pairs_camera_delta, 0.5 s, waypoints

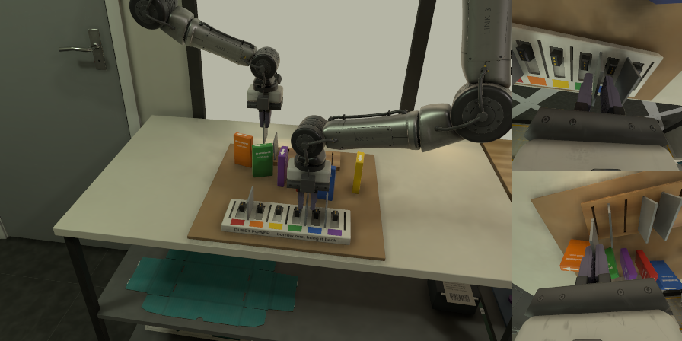R 28 -143 1251, 1 84 54, 98 8 -15, 3. L 122 72 1017, 1 84 54, 99 8 -15, 17. Base. Camera 692, -1 -84 -54

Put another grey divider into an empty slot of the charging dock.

R: position x=-35 y=+7 z=-129 rotation rx=-0.1 ry=-0.1 rz=+0.1 grip=-2 | L: position x=+2 y=-41 z=-4 rotation rx=+0.0 ry=-0.1 rz=+0.1 | base forward=+0 left=+0 turn_left=+0.0
